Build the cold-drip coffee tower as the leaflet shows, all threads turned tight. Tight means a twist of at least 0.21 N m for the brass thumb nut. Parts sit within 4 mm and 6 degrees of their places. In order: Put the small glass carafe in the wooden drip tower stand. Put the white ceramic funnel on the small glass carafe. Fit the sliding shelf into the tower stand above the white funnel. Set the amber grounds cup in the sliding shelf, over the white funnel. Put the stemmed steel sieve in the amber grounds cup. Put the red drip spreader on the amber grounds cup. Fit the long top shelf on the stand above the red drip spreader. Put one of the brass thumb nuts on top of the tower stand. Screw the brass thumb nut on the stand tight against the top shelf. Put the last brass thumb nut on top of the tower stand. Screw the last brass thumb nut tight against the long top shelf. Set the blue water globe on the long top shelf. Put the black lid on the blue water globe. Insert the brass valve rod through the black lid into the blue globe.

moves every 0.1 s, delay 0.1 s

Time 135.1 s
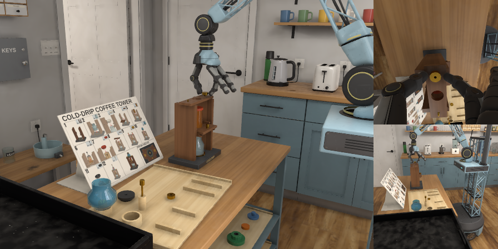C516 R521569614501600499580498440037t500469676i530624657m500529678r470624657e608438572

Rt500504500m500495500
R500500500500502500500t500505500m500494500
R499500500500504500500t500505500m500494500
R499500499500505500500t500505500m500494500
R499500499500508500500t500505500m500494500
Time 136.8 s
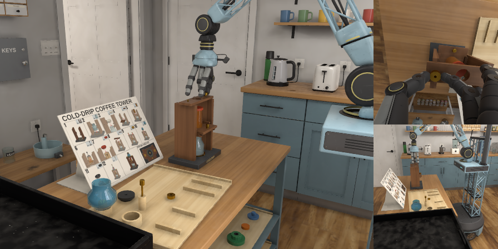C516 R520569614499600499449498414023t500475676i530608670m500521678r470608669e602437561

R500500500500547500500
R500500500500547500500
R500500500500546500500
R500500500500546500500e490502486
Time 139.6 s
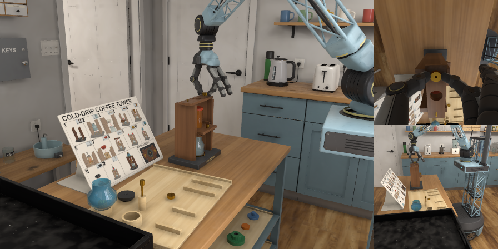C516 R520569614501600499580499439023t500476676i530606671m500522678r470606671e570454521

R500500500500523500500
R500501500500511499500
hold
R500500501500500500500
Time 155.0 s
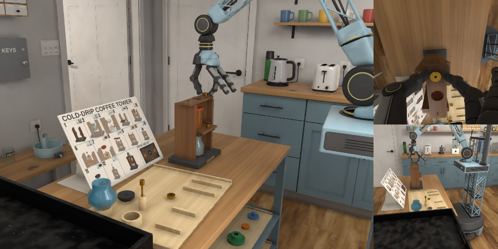C516 R520569614501600499581498441037t500469676i530624657m500529678r470625657e608439571

R500500500500504500500m500495500
R500500500500506500500t500505500m500495500
R500500500500509500500t500505500m500495500
R500500499500514500500t500505500m500495500
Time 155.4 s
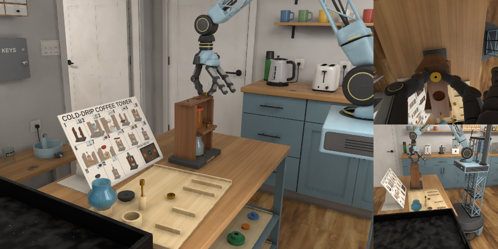C516 R520569614501600499576498435027t500474676i530624657m500524678r470625657e607439571

R500500499500522500500t500501499m500498499
R500500500500530500500t500504499i500497503m500494498r500496503
R500500500500538500500t500504498i500494505r500493506
R500500500500544500500t500505499i500493506m500494498r500493506
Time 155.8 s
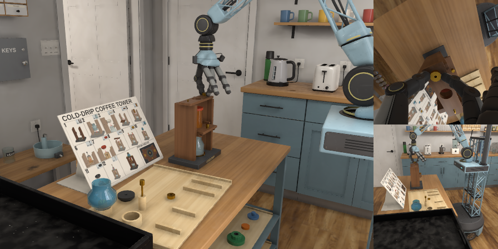C516 R520569614501600499548498412024t500475676i530623658m500522678r470623659e606438569

R500500500500546500500i500492506r500492506
R500500500500546500500i500492506r500492506
R500500500500546500500i500492506r500492506
R500500500499546500500i500493505r500492505
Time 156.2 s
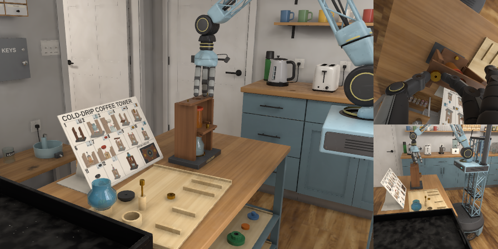C516 R520569614500600499491499400023t500475676i530615664m500522678r470615665e604438565

R500500500499546500500i500493504e492499487
R500500500500546500500
R500500500500546500500i500497502r500498501
R500500500500547500500
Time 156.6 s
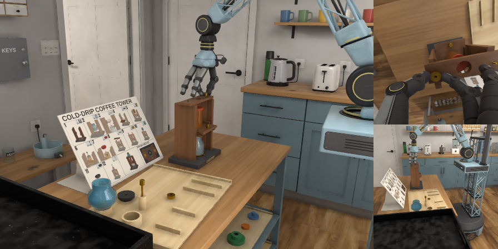C516 R520569614498600499430498428023t500475676i530606670m500522678r470607670e601437559

R500500499500547500500
R500500497500546500500m500493498
R499500495499546500500
R498501495499531500500
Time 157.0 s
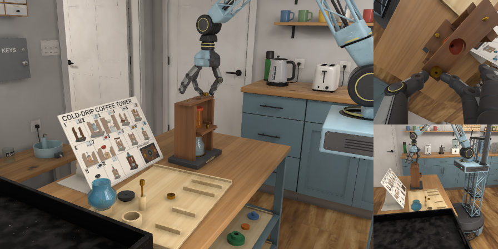C516 R521569616498600501400498496024t500471677i530606671m500519677r470606670e599437555

R497502494499513500500
R496502495
Rm500499500
R499500500500500500500
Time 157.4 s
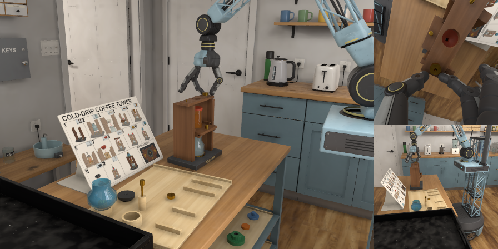C516 R521569615499600501401499516021t500472677i530606671m500516676r470606670e597437552

hold
Rt500509498m500499500
R498499496
Rm500499500
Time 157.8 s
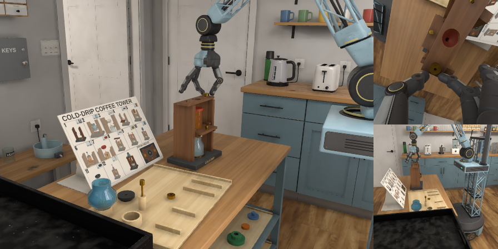C516 R522569616500600502401499516019t500473677i530606671m500515676r470606670e597438553

Rm500499500
Rt500508498m500499500
Rm500499500
Rm500499500
Rt500508498m500499500
Rm500499500
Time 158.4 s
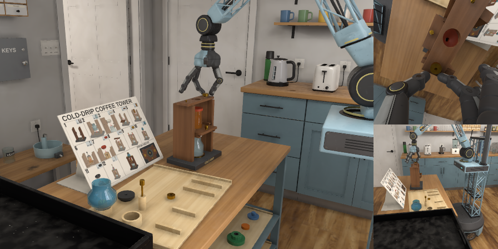C516 R522569615499600502401499516016t500475677i530606671m500514676r470606670e597437552

Rm500499500
Rt500508498m500499500
Rm500499500
Rm500499500
Rt500507498m500499500
Rt500507498m500499500
Rm500499500
Rt500507498m500499500
